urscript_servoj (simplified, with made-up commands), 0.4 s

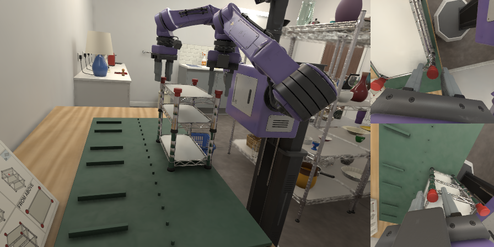R joints 161 -1 33 89 16 -89 116, 464 -44 287, 0 0 -100, -82 -58 0, 42. L joints 105 57 117 130 6 -150 -146, 306 182 288, 0 0 -100, -94 34 0, 42. Torso joints 672. Base. Camera 557 860 407, -21 -93 -32, -98 19 10
right: servoj([2.8104, -0.0111, 0.5776, 1.5474, 0.2851, -1.5584, 2.0164])
right: rq_move(141)
left: servoj([1.8328, 1.0004, 2.0480, 2.2652, 0.1002, -2.6148, -2.5511])
left: rq_move(142)
set_torso([0.672])
set_base([0.000, 0.000, 0.0000])

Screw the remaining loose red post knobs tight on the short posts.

right: servoj([2.8340, -0.0056, 0.5797, 1.4817, 0.3428, -1.6722, 2.0550])
left: servoj([1.9718, 0.9849, 1.9828, 2.1847, 0.2174, -2.6717, -2.5231])
set_base([0.000, 0.000, -0.0001])
